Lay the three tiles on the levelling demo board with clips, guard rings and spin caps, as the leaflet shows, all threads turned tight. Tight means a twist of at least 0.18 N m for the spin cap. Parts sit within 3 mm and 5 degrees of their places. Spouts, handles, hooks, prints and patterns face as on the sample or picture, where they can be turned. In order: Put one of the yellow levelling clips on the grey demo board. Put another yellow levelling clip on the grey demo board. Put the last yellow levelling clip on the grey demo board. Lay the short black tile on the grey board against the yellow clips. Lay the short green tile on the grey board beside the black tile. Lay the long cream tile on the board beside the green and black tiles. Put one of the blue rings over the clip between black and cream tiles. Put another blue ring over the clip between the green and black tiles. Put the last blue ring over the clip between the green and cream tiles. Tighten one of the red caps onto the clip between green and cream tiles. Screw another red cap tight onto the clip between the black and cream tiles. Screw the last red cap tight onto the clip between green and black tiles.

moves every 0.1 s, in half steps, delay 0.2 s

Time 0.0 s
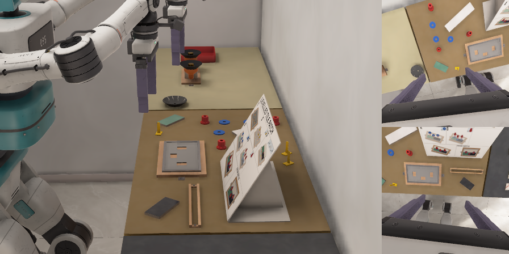C522 R472641643500600500491500400128e442592577 L490642746500600500492500400128e428588787

hold
B505500500
B518500500
B534500500
B546500500
B551500501
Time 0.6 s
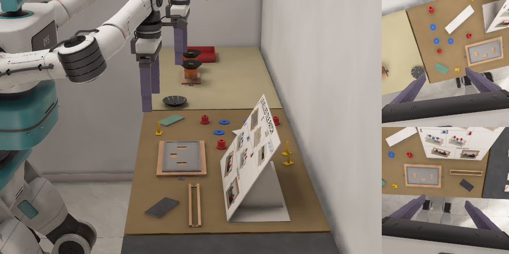C522 R477641643501600500492500400128e445592577 L494642746501600500492500400128e431588786

B548500501
B539500500
B524500500
hold
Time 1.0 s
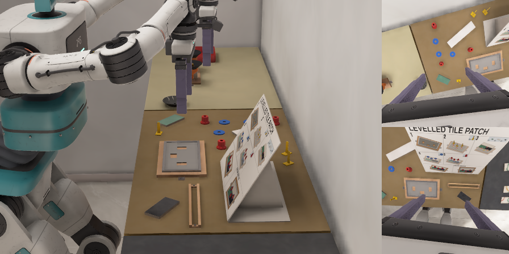C522 R499641641500600500492500400128e466592575 L516642744500600500492500400128e451588785

hold
hold
hold
hold
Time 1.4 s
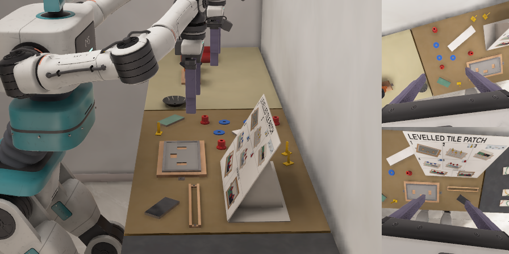C522 R502641641500600500492500400128e472592575 L519642744500600500492500400128e458588784

hold
L493506497500500500460
L483516493499502502460
L466532489500502504460
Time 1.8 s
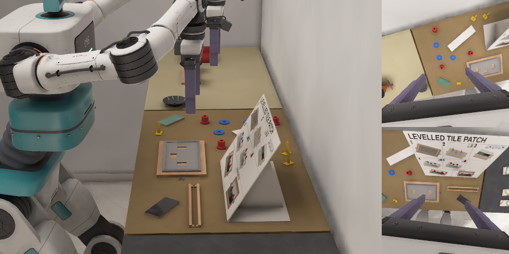C522 R502641641500600500492500400128e472592575 L519642744500600500492500400128e457588784

L450546485502502507500
L435560479502504507460
L424570475501504509460
L418574472500504511460
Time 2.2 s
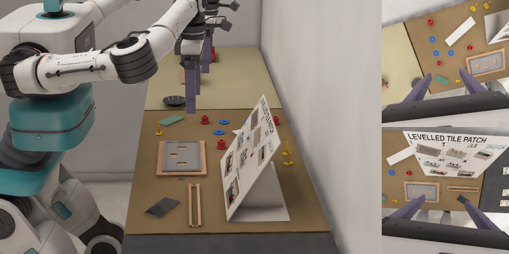C522 R502641641500600500492500400128e472592574 L512649741497600500491500400090e455590787

L418574472500506511466
L418574472501506509500e487518512
L418574472501504509500e489518511
L424568475499504508500e497518503
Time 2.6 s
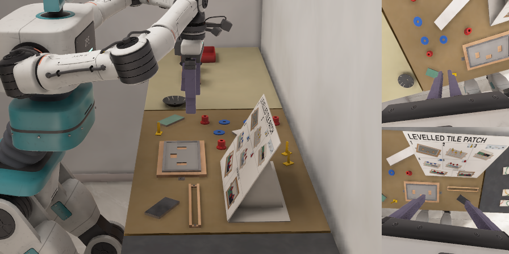C522 R502641641500600500492500400128e472592574 L493667735490599502486501401017e451596790

L432562477499504508500
L451550483500504506500
L469538490500502504500
L486524497
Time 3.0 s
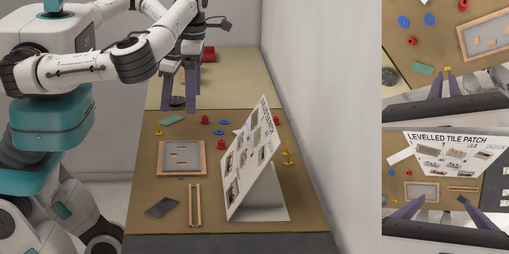C522 R502641641500600500492500400128e472592574 L477681730485599503483500401017e450600792

L496514499
hold
hold
hold
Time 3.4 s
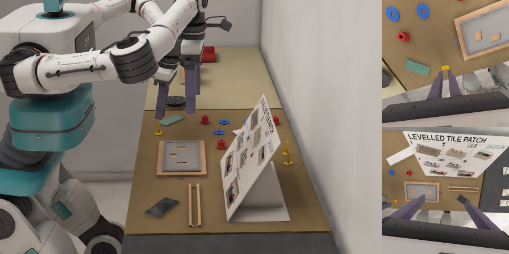C522 R502641641500600500492500400128e472592575 L474686729483599503483500401017e451602791

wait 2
L500512500
L498524499
L496530500
L494530500
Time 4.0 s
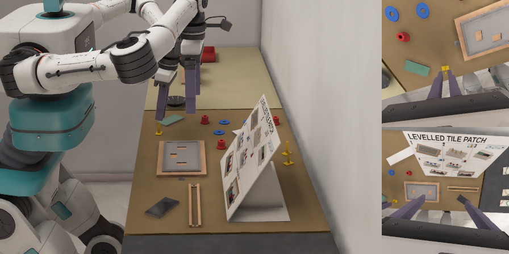C522 R502641641500600500492500400128e472592575 L474688729483599503483500401017e452602791

L496526500
L498518499
hold
L500502500
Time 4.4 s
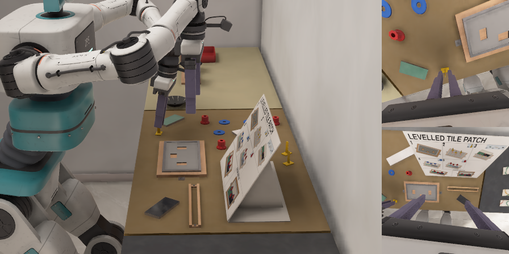C522 R502641641500600500492500400128e472592575 L473693729483599503483500402017e453604791

L500500500500500500483
hold
hold
hold
hold
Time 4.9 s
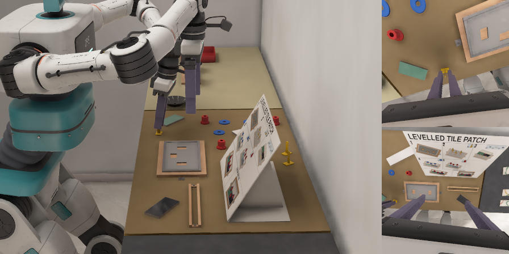C522 R502641641500600500492500400128e472592575 L473694729483598503483500401011e453605791

hold
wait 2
L500488500
L501474496
L507464477500498500500
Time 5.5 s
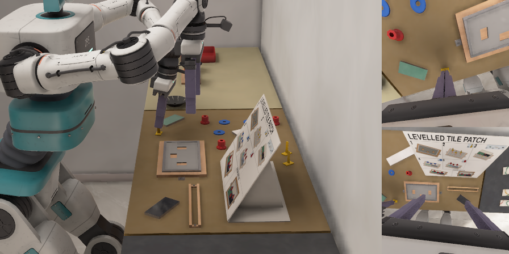C522 R502641641500600500492500400128e472592575 L473694729483598503483500402001e453605791

L513464449500494500500e541474471
L523476419500490500500e575472441
L530492396500488500500e591484422
L533500384499488502500e590488407
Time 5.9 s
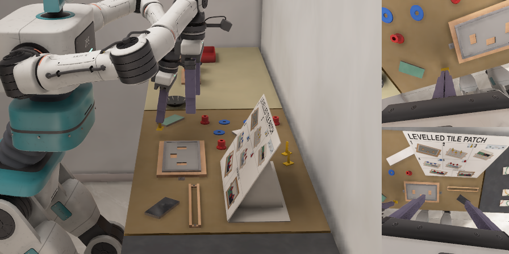C522 R502641641500600500492500400128e472592575 L475687721483599503486500401001e457602788

L533502384497486501500
L531500388498486499500
L528500397498488499500
L523504419498492499500
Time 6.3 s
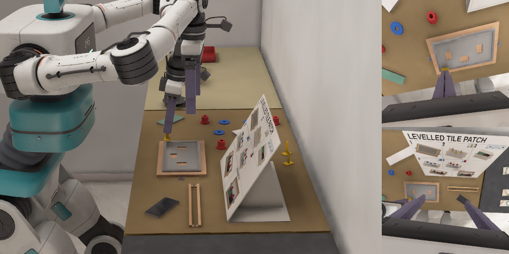C522 R502641641500600500492500400128e472592575 L482686696482598501496501400001e476599768

L516506444498494499500
L508510473
L503510493
L502506501
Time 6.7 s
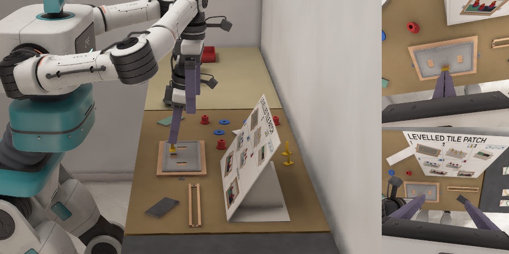C522 R502641641500600500492500400128e472592575 L486687680482598500501500400001e484600752

hold
hold
hold
hold
L501508498498500495500
